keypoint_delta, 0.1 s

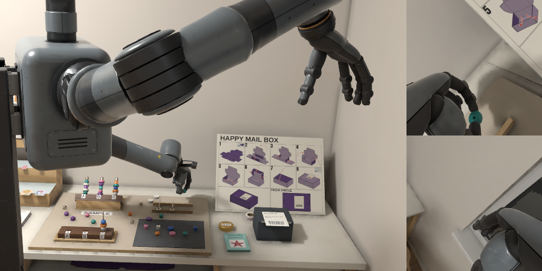R 251 175 894, 0 100 0, 92 0 40, 96, tips 17 -13 122, 29 106 123, 6 107 125, -18 107 121. L -43 722 1674, 1 100 0, -26 0 -97, 6, tips 17 -29 107, 25 -60 109, 6 -44 70, -13 -40 62. Base. Camera 782, 1 28 96, 100 -5 0

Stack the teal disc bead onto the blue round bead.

R500501500t500500500 L466489461503500505497500494t501494499i499507497m500500497r500500497 B500500500
